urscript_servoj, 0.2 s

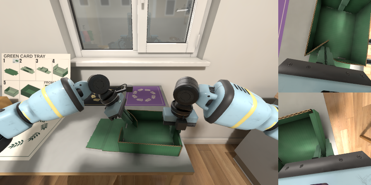R joints 119 33 -77 101 86 -100 71, 531 -144 802, 1 0 -100, -8 -100 0, 9. L joints 119 28 -76 85 101 -76 -40, 583 43 823, -3 -50 -86, -100 9 -1, 4. Torso joints 251. Base. Head 0 31. Camera 249 0 1174, 85 0 -52, 0 -100 0
servoj([2.0840, 0.5840, -1.3463, 1.7632, 1.4947, -1.7378, 1.2422]) # right
rq_move(233) # right
servoj([2.0728, 0.4855, -1.3240, 1.4882, 1.7608, -1.3281, -0.6999]) # left
rq_move(245) # left
set_torso([0.251])
set_base([0.000, 0.000, 0.0000])
set_head([-0.0010, 0.5492])

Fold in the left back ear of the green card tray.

servoj([2.0761, 0.5856, -1.3509, 1.7619, 1.4895, -1.7305, 1.2423]) # right
rq_move(237) # right
servoj([2.0606, 0.5491, -1.3056, 1.5191, 1.7763, -1.3479, -0.7310]) # left
rq_move(238) # left
set_base([0.000, 0.000, -0.0001])
